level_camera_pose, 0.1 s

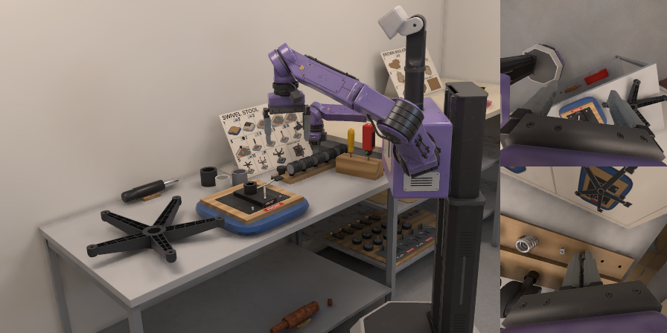R 252 866 2463, 0 100 0, 34 0 94, 9. L 75 466 1500, 0 100 0, -100 0 -7, 94. Base. Camera 1600, -2 34 94, 100 6 0
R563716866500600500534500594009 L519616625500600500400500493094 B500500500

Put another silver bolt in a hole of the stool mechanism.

R561706863500600500533500594000 L519617625
